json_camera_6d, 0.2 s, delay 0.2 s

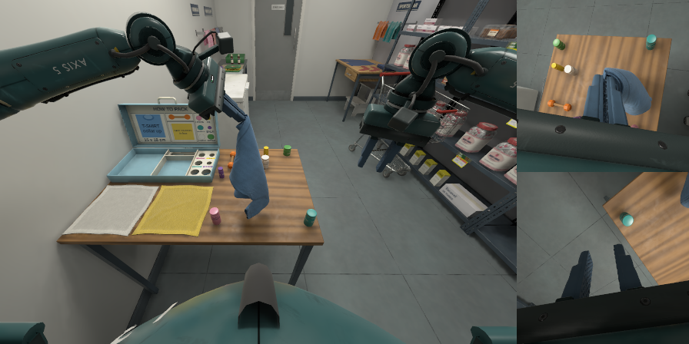R 260 -19 396, -5 76 65, -91 -30 28, 28. L -48 -141 425, 57 31 76, 1 92 -39, 2. Base. Head 0 42. Camera 609, 0 -74 -67
{"right": {"position": [0.260, -0.019, 0.396], "rotation": [-0.413, 0.577, -0.705, -0.910, -0.304, 0.284], "gripper": 0.028}, "left": {"position": [-0.048, -0.141, 0.425], "rotation": [0.824, -0.223, -0.522, 0.005, 0.923, -0.385], "gripper": 0.002}, "base": [0.000, 0.000, 0.000], "head": [0.002, 0.732]}

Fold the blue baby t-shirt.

{"right": {"position": [0.260, -0.019, 0.396], "rotation": [-0.412, 0.577, -0.705, -0.910, -0.303, 0.284], "gripper": 0.028}, "left": {"position": [-0.048, -0.140, 0.423], "rotation": [0.833, -0.320, -0.452, 0.093, 0.886, -0.455], "gripper": 0.005}, "base": [0.000, 0.000, 0.000], "head": [0.002, 0.732]}
